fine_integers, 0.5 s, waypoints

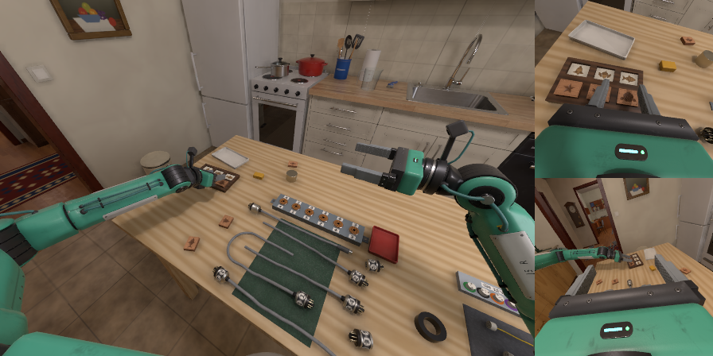R 524 -135 324, 44 89 -7, 89 -45 -8, 110. L 726 303 61, 80 -27 -54, -32 -95 0, 53. Camera 139 12 571, 76 10 -65, 13 -99 0
52410,-13538,32439,-16249,-9195,-14387,11000,72643,30345,6078,25933,-4257,14169,5300

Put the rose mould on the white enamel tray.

52425,-13526,32435,-16241,-9198,-14396,11000,72307,28945,3392,26002,-4410,14005,5300
